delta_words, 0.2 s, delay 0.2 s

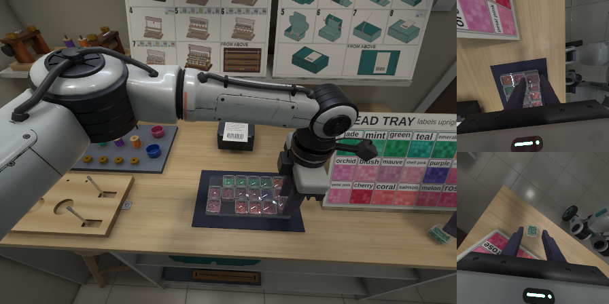R 504 413 178, 11 97 -22, -90 0 -44, 50. L 140 420 235, 0 100 0, -4 0 -100, 38. Base. Camera 481, 0 72 69, 100 0 0

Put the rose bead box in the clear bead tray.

R down 13 L right 3 down 10 near 2 close 6 B500500500
